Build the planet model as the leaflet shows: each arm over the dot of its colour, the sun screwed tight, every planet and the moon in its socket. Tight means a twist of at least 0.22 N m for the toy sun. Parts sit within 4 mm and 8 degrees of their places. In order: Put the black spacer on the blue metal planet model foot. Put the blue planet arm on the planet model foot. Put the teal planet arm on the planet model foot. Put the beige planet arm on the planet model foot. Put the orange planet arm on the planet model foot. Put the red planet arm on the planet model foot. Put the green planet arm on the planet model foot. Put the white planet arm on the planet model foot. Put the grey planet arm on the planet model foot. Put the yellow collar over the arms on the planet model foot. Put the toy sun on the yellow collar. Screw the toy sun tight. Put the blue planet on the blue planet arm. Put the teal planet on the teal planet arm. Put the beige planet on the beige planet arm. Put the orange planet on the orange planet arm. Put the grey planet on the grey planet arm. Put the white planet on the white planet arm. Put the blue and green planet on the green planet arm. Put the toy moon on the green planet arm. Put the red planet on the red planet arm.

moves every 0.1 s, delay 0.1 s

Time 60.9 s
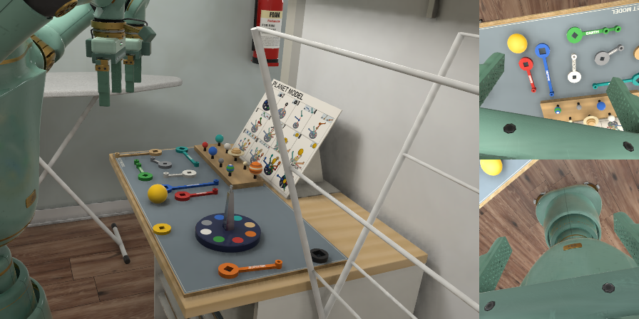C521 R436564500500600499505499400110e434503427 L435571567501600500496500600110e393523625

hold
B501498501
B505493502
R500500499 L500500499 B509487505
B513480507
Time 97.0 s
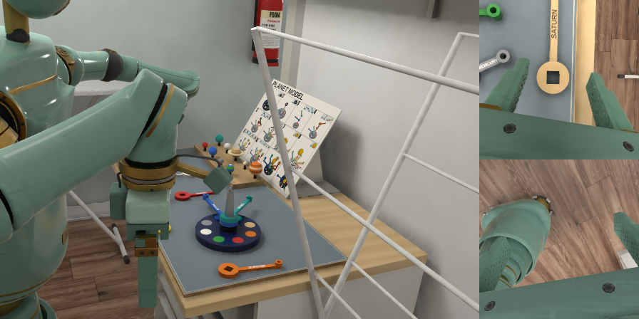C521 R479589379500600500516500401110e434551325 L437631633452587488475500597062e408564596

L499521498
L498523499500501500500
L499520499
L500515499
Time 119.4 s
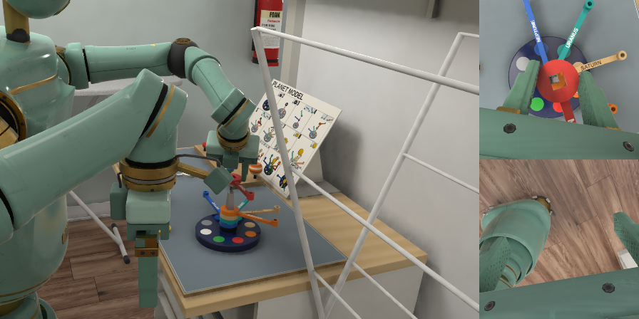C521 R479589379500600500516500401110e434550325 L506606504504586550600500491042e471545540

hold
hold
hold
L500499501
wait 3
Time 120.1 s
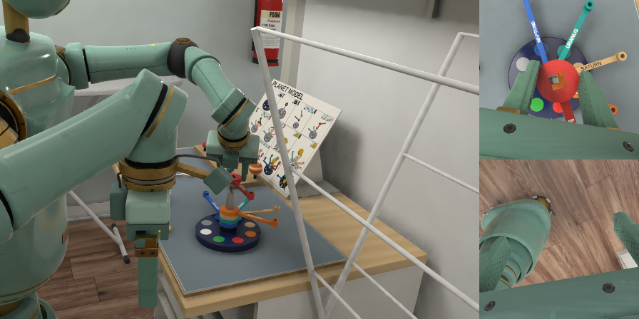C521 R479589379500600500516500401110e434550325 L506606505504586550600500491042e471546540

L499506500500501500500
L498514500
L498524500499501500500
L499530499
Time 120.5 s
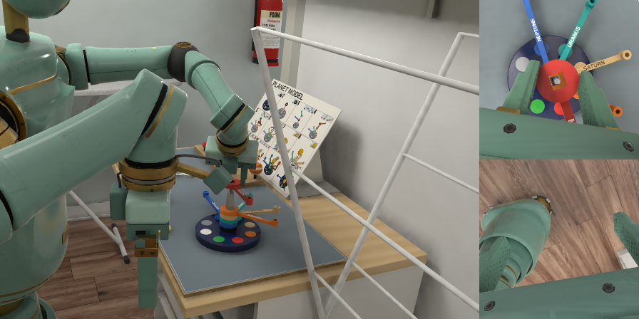C521 R479589379500600500516500401110e434550325 L505610505505586550600500490042e471548540

L500528500
L499524500
L499517500
L499512500
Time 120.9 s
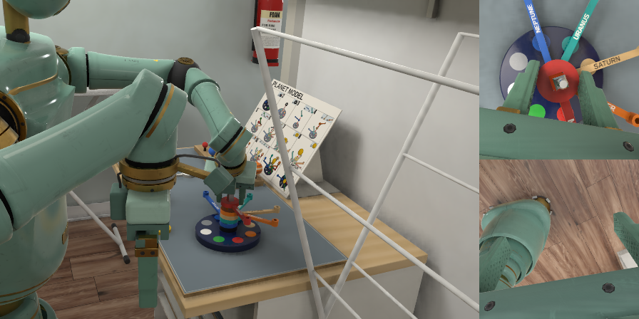C521 R479589379500600500516500401110e434550325 L505622505505587550600500490042e471557540

L499506500
hold
L499500500
hold
L499500500500500500514
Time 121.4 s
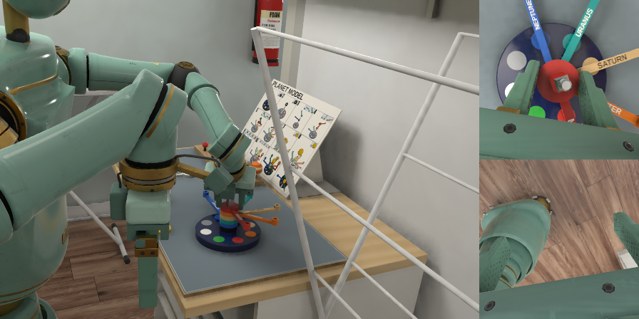C521 R479589379500600500516500401110e434550325 L505625505505587549600500490042e471560540

hold
hold
L500499500
hold
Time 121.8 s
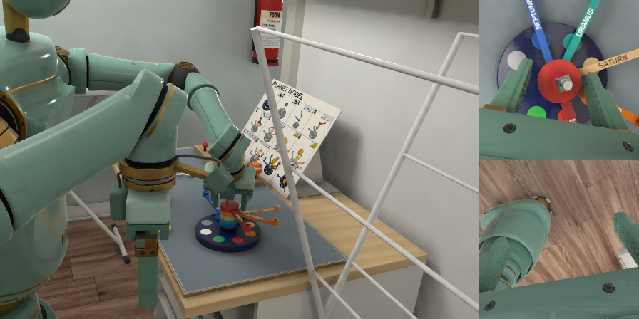C521 R479589379500600500516500401110e434550325 L505625505505587549600500490056e471560540

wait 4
L500499499
hold
hold
hold
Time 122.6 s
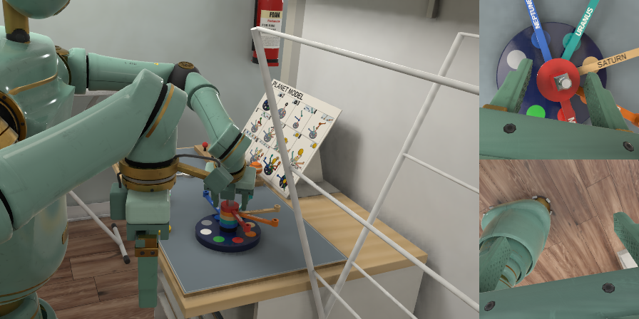C521 R479589379500600500516500401110e434550325 L505625504505587549600500490056e471560540

L499489500
L498477501
L494467507500498500500e498476508
L488466514500496501500
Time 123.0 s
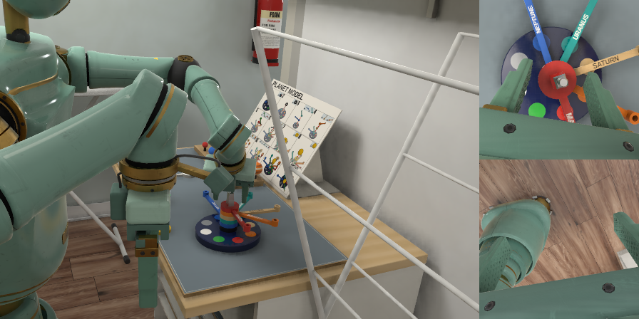C521 R479589379500600500516500401110e434550325 L505618505505587549600500490056e471556540

L476482527501492501500
L465502540501489500503
L460511546500487500500
L459512547500487501500e475503545
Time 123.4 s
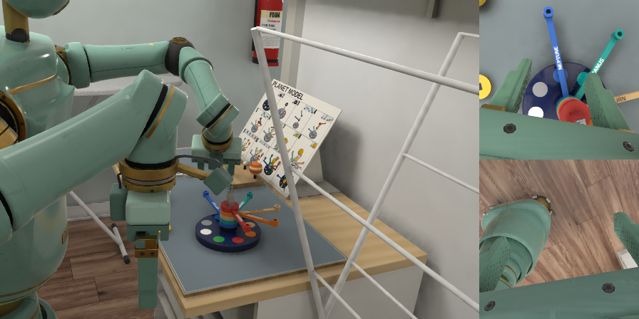C521 R479589379500600500516500401110e434550325 L493613518500587550600499503059e466547552

L459512546501487501500e472505543
L459513546501487501500e468505542
L458513546500487501500e463506541
L458513546500486501500e458508540
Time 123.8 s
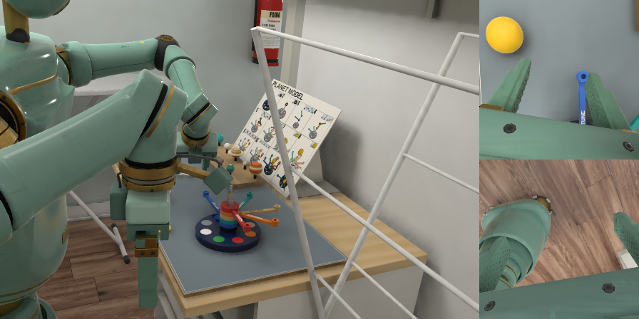C521 R479589379500600500516500401110e434550325 L476618538490587549598499522059e454548571

L459513546501486501500
L459513545501487501503
L459513545500487501500
L459513545500487501500
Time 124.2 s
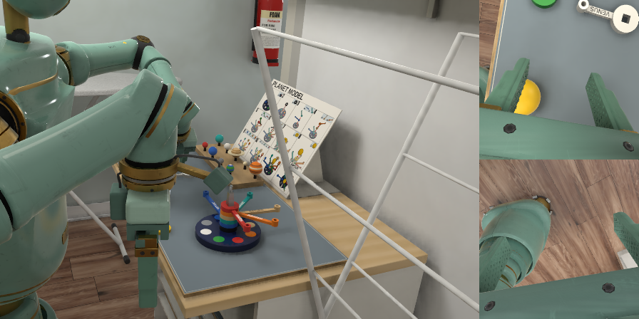C521 R479589379500600500516500401110e434551325 L458624558480587545591500541062e434552588

L460512544501488501500
L463511540501489501500
L471509531501491500500
L481506521501494500500
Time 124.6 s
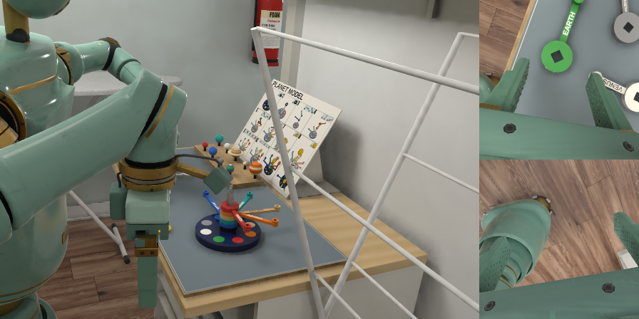C521 R479589379500600500516500401110e434551325 L442629576472587541583501556062e408556597

L490503511
hold
hold
hold
L500506501
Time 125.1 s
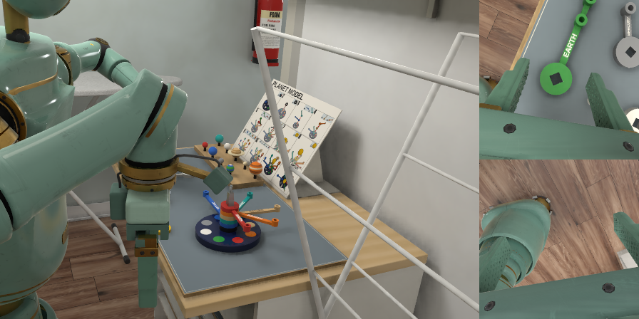C521 R479589379500600500516500401110e434551325 L439630580470586541581500559062e401557598

L500514501500499499500
L500521501
L500524501
L500520501
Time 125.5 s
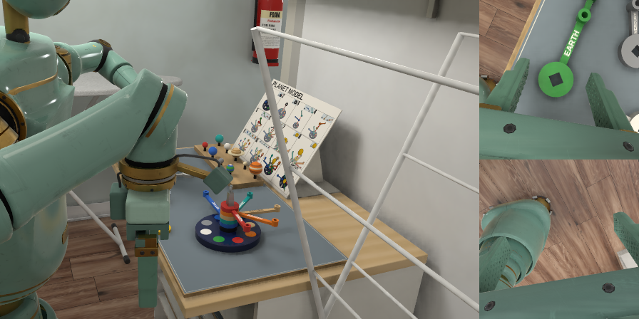C521 R479589379500600500516500401110e434550325 L439636581470586540580500560062e403558598

L499514501
L499508500
hold
hold
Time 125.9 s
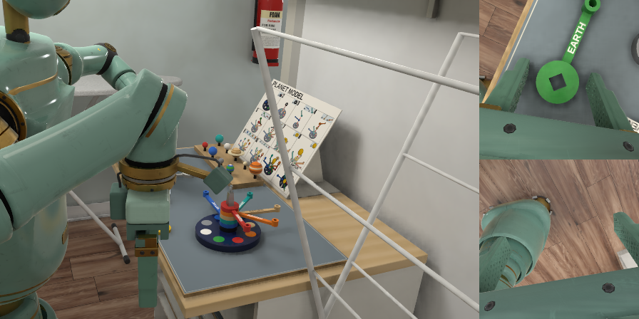C521 R479589379500600500516500401110e434550325 L439643581470586541580500560062e405560597

L500500500500500500460
L500500500500500500460
L500499500499500500460
L499499500499500500490
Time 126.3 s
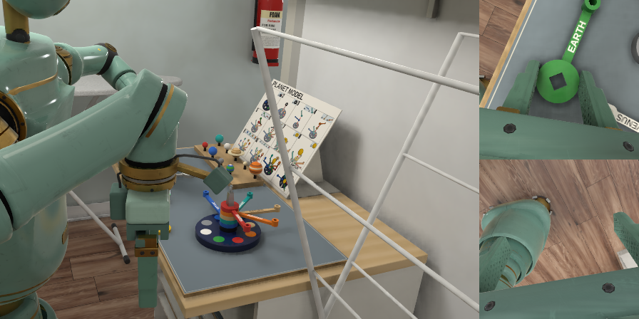C521 R479589379500600500516500401110e434550325 L439643581470587540580500560042e405560597

L499500500500500500490
L499500500500500500490
hold
hold
hold
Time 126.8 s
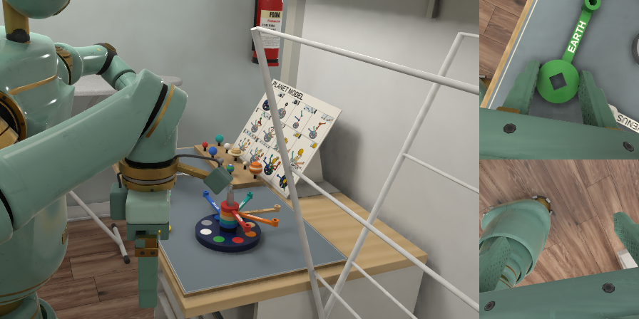C521 R479589379500600500516500401110e434550325 L439643581470587540580500560042e405560597

L500500499
hold
L500500500
hold
L500495499
L501486498500498500500
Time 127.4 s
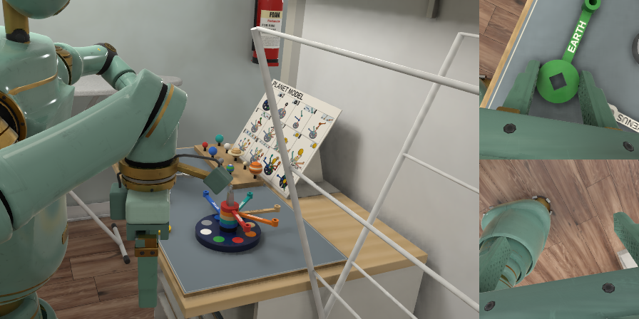C521 R479589379500600500516500401110e434550325 L439643581470587540580500560042e405560597

L508480489500490500500
L519479475500478501500
L528480464501469501500
L532480458501465501500e550486487
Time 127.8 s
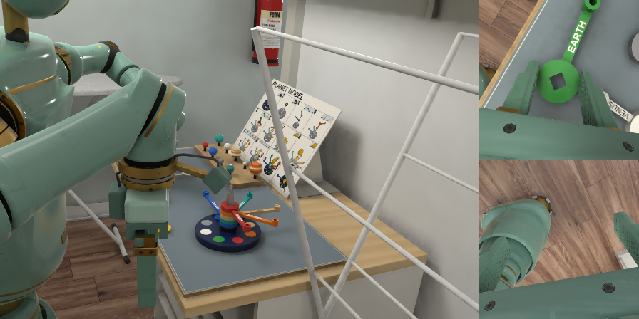C521 R479588379500600500516500401110e434550325 L443636576464587534569500572042e410558596

L533480455500462500500
L535479454500461500500
L536479453500461500500
L537480453500461500500
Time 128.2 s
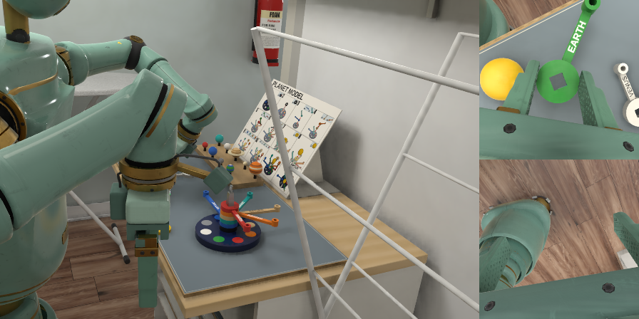C521 R479589379500600500516500401110e434550325 L457627557451586511521499598042e430552590

L537480454499462500500
L538480454499462499500
L538480454500462499500
L539480454500461499500
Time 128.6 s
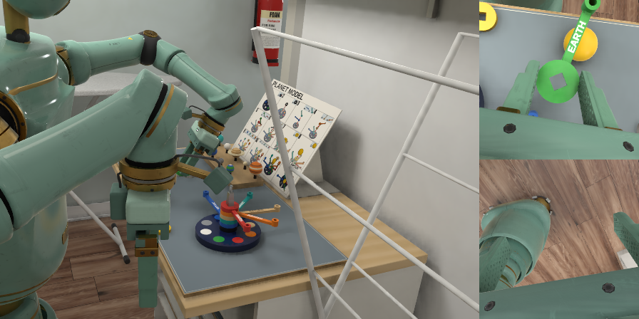C521 R479589379500600500516500401110e434550325 L473618536453586482464500593042e442547583

L540480455500461499500
L541480456500461499500e513495488
L541480456499461499500e511496489
L539481459499463499500
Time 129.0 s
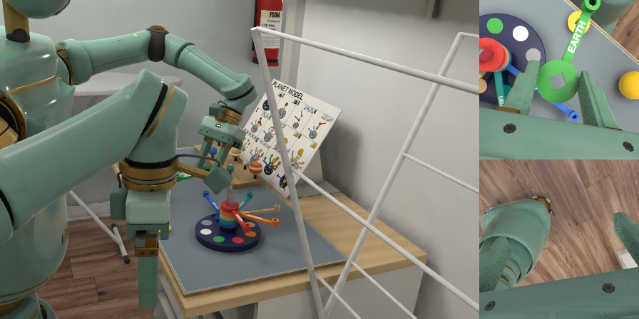C521 R479589379500600500516500401110e434551325 L491609516471587460418499558042e448543576

L531488468499471499500
L520501480499481499500
L510507490500490499500
L503505497
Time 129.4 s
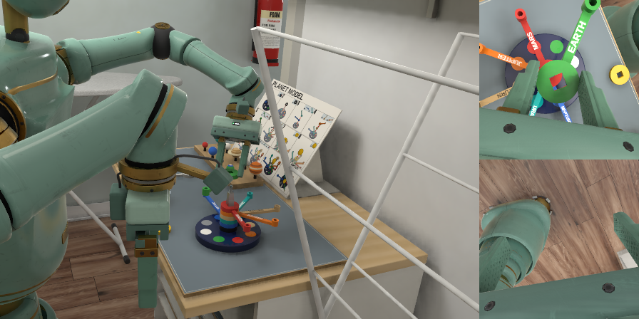C521 R479589379500600500516500401110e434550325 L504605502490586451402499518042e453541571

hold
hold
hold
L500505499
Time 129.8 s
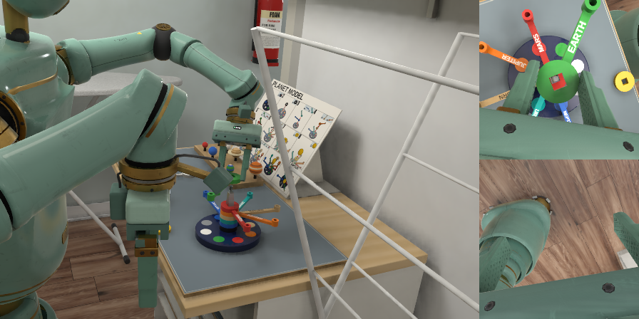C521 R479589379500600500516500401110e434550325 L505606501492587451401500516042e453541571

L500510498
L500513498
L499514499
L499515500
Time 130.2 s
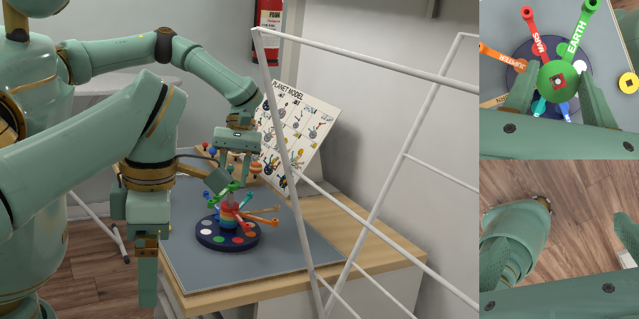C521 R479589379500600500516500401110e434550325 L505611501492587451401500516042e454543570

L499515500
L500515500
L500515500
L499515500
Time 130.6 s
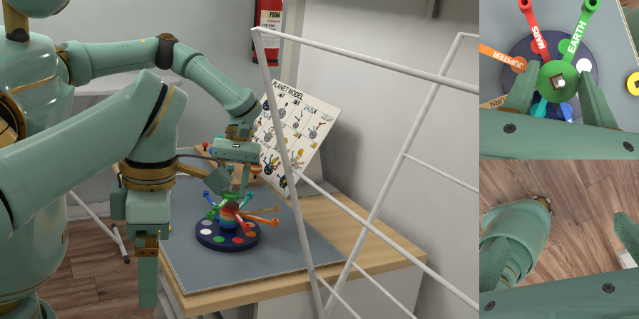C521 R479589379500600500516500401110e434550325 L505618501492587451401500516042e455547570

L499512500
L499507500
hold
hold
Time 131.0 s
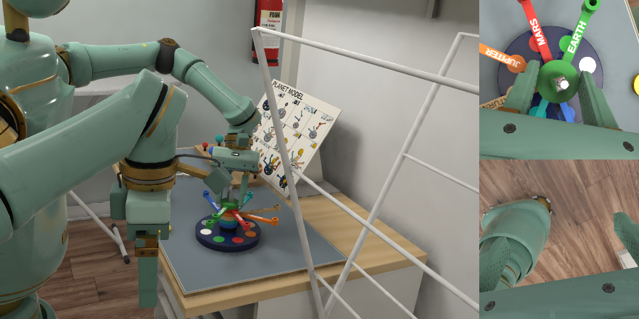C521 R479589379500600500516500401110e434550325 L505622501492587451401500515042e456550570

L500500500500500500514
hold
hold
L499499500
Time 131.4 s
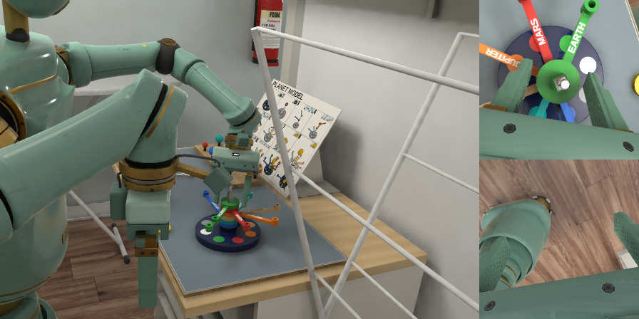C521 R479589379500600500516500401110e434550325 L505622501492587451401500516056e456550570

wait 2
L500488500
L499476502
L495472512500501500500
L489477526500503500500
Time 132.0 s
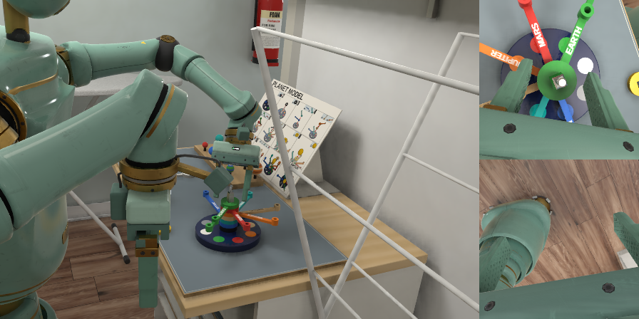C521 R479589379500600500516500401110e434550325 L505617501493587451401500515056e455547571

L483492542500506500500e476496523
L479507553500508501503e471505526
L477513558500508501500e470510525
L476514559500508501500e469511523
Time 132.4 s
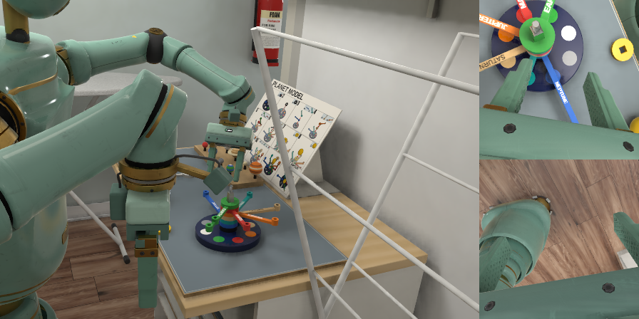C521 R479589379500600500516500401110e434550325 L498613518489587451403500523057e445546580

L476515560500508500500e472510519
L476515560500509500500
L476515559500509501500
L476515560500508501500
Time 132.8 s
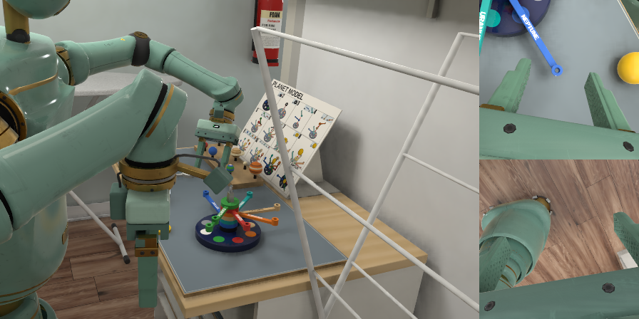C521 R479588379500600500516500401110e434551325 L488619544483586453406501535059e431550589

L476515560501508500503
L476514560501508500500
L477514558501508501500
L478514555501508501500
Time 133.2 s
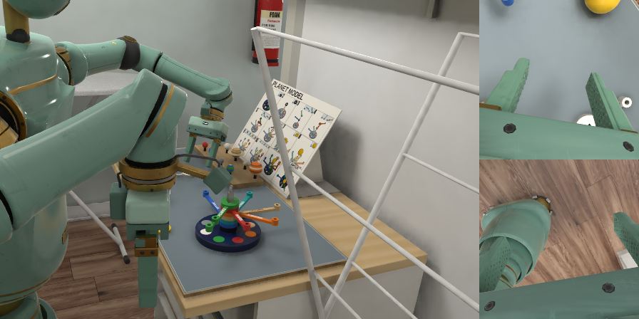C521 R479589379500600500516500401110e434551325 L478625570478586455411501546062e422554593

L483510542501506500500
L487507529501504500500e499500500
L493504515
hold
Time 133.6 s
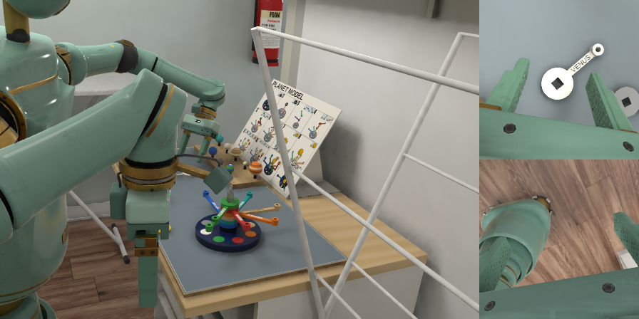C521 R479588379500600500516500401110e434550325 L471630588474586457415501553062e421556594

hold
hold
L500506499500501500500
L500514499
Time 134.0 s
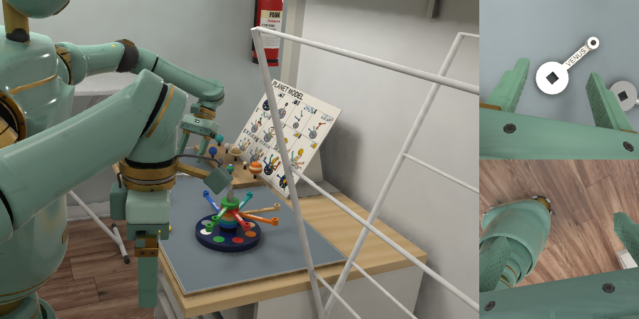C521 R479589379500600500516500401110e434550325 L470630589473587458416500554062e421556594

L501521499
L501524498
L500520499
L499514500e502511499
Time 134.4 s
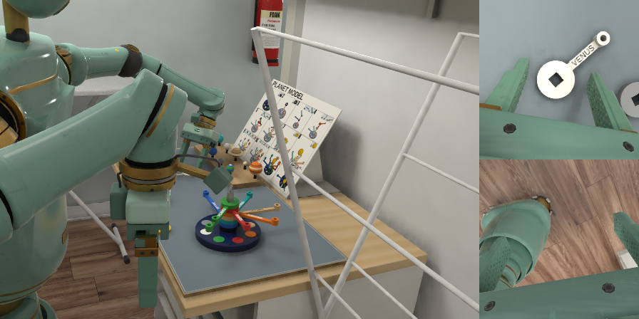C521 R479589379500600500516500401110e434550325 L471639589472586458416500554062e424560592

L499507500
hold
L500500500
hold
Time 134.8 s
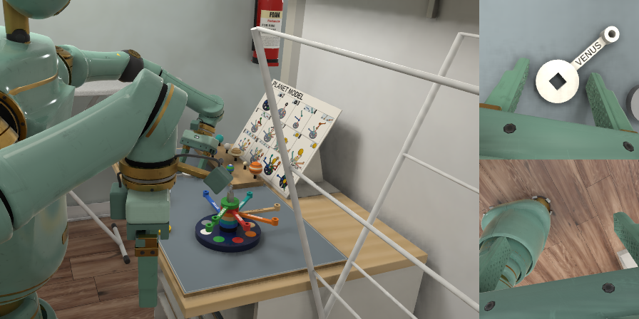C521 R479588379500600500516500401110e434551325 L471643589473586458416500554062e424563592

L500500500500501500460
L500500500500501500460
L499500500500500500460
L499500500500500500490
L500500500500500500490
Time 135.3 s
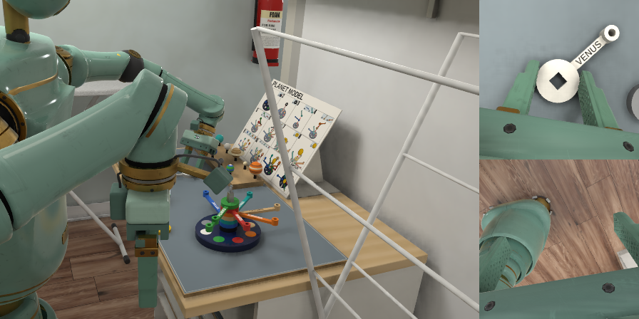C521 R479589379500600500516500401110e434551325 L471643589472586458416500555042e425563592

L500500500500500500490
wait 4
L501489497
L503479492
L509476475500499500500
L515478458
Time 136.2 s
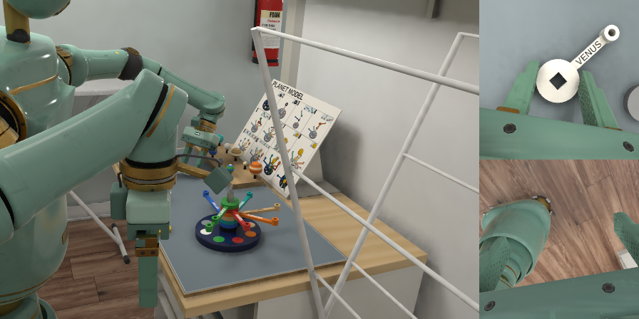C521 R479589379500600500516500401110e434551325 L472638587473587458416500555042e423561593

L519478449500499501500
L521477446
L521477444499499500500
L521478444499498500500e521488490
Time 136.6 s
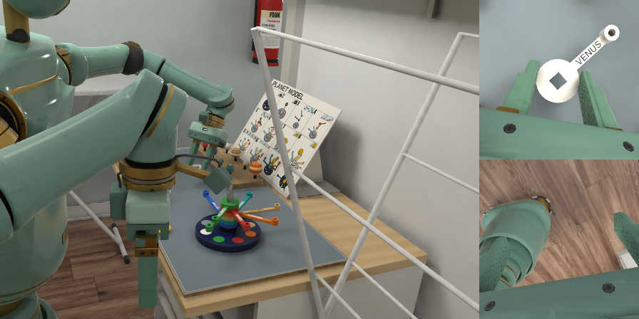C521 R479589379500600500516500401110e434551325 L479629567473587459416499554042e427556592

L521478445
L521477445500499500500
L520477445500498500500
L520477444
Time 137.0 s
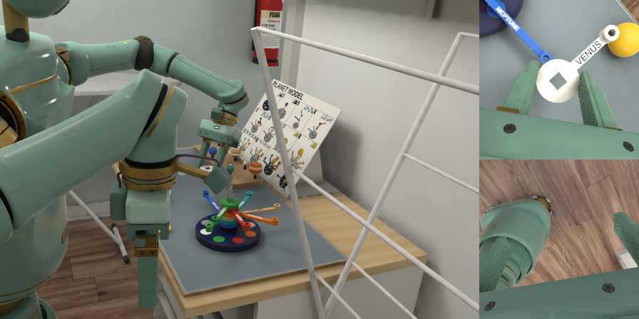C521 R479589379500600500516500401110e434550325 L489619542473587458415499552042e437552586

L521477445499499499500
L521478446499499499500
L520479448499498500500
L519481451
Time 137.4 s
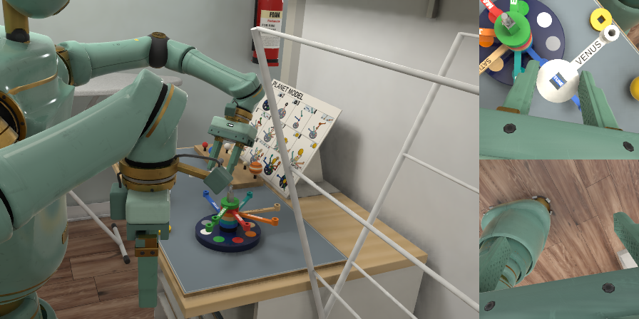C521 R479589379500600500516500401110e434550325 L498609518474587458414499551042e450547575

L513492464500499499500e519501478
L507504479e511509488
L503506492e504507496
Le501501499
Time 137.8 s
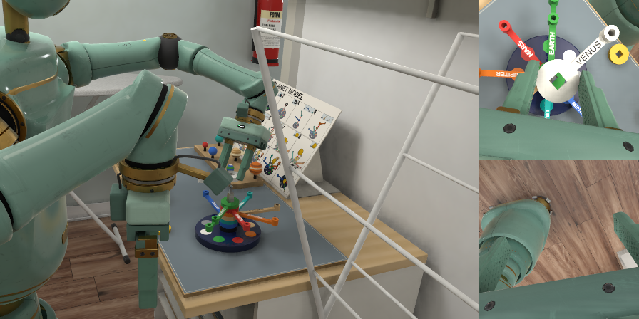C521 R479589379500600500516500401110e434551325 L504606502475587457413499549042e459547565

hold
hold
L499504501
L499509501
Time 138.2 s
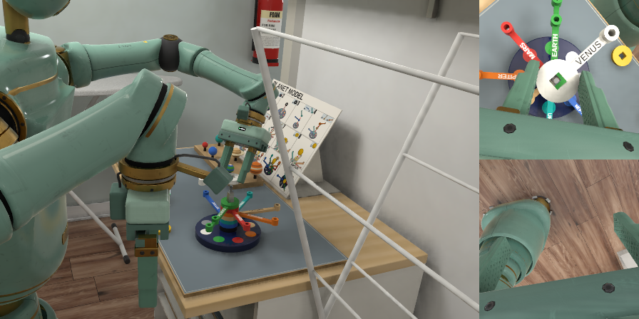C521 R479589379500600500516500401110e434551325 L504606501476587457413500549042e459547565

L499511500
L499512500
L499513500
L500513500
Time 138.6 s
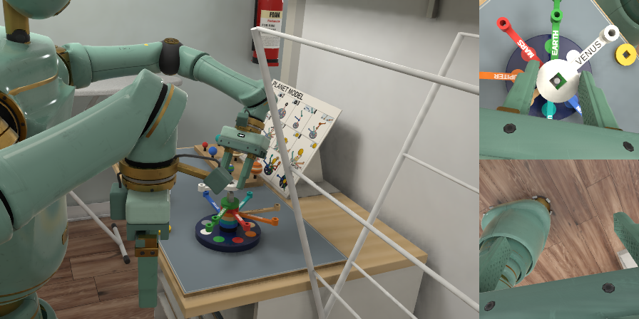C521 R479589379500600500516500401110e434551325 L504611501475587457413500549042e459550565

L500512500
L499512500
L499512500
L500511500
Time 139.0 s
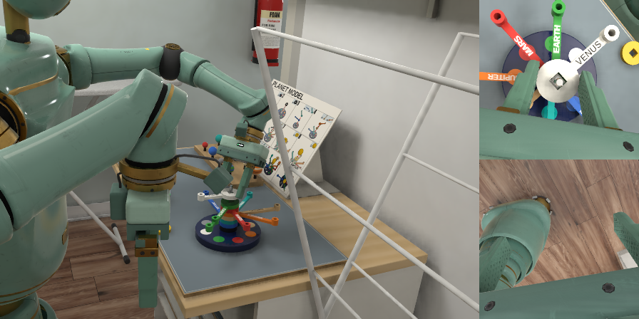C521 R479589379500600500516500401110e434551325 L504617501475587457413500549042e459553565

hold
L499502500
hold
hold
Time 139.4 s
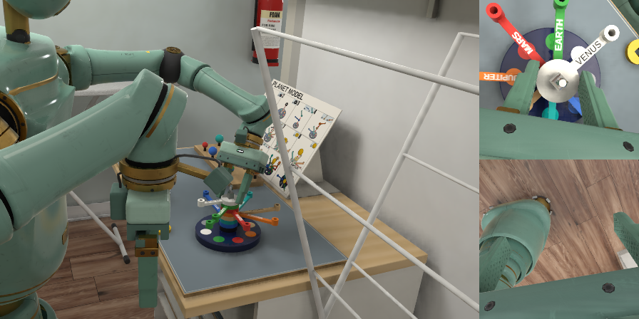C521 R479589379500600500516500401110e434551325 L504620501476587457413500549042e460555565

L499500500500500500514
hold
hold
hold
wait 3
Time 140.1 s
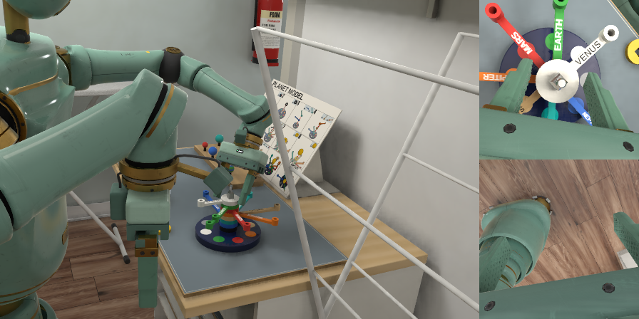C521 R479589379500600500516500401110e434551325 L504620501476587457413500549056e460555565

hold
L500488500
L499477502
L494469511500503500500
L488468522500506499500
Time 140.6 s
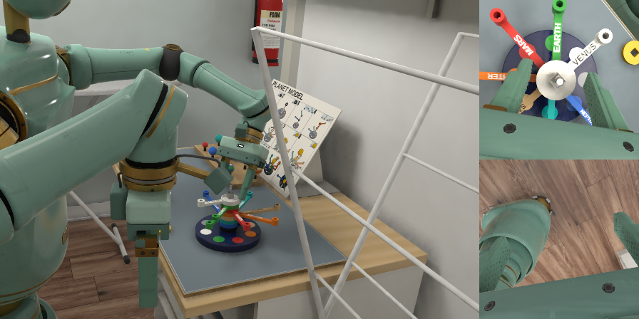C521 R479589379500600500516500401110e434551325 L504615502476587457413500549056e459552566

L479483537501510499500
L472502549502513499500
L471512553502514499500
L470514554502515499503
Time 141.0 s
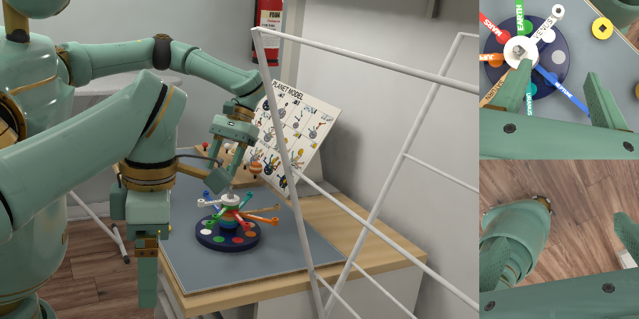C521 R479589379500600500516500401110e434551325 L496608517472588462420501560056e450548575

L469514554502515499500
L470514554502514499500
L470514554502514499500
L471514554502515499500
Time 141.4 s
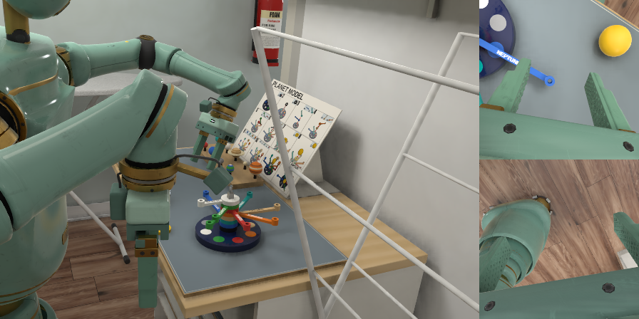C521 R479589379500600500516500401110e434551325 L483614540467590470435501576059e437551586

L471514554502515499500
L471514554502514498500
L470514555502514498500
L470513555502515498503
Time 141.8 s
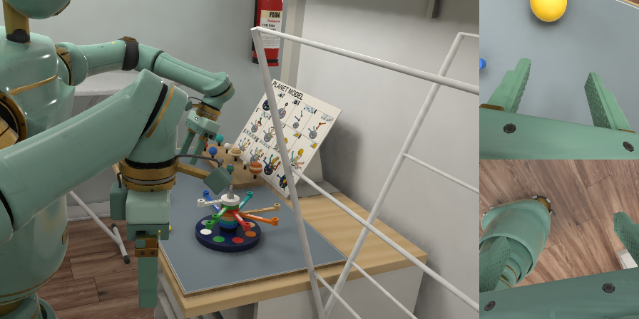C521 R479589379500600500516500401110e434551325 L471620564465591480453501588059e422554593

L471513554502515498500
L472514554502514498500
L472514552501514498500
L474512549501513498500
